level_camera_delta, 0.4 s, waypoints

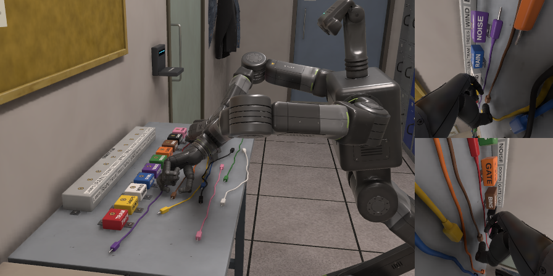R -18 543 1528, 14 67 73, -98 0 18, 12, tips 17 27 106, 17 66 108, 6 43 74, -10 40 66, -22 39 59. L -93 543 1105, -12 67 -73, 99 1 -16, 12, tips 17 -27 107, 18 -66 108, 6 -44 74, -10 -40 66, -21 -39 59. Base. Camera 1376, 0 32 95, 100 -1 0

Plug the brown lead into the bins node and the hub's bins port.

R501510500500500500493t500504500i501492500m500500500r500500500l500500499 L500511500500501499492t500496500i501508500m500500500r500500499l501500499 B500501500
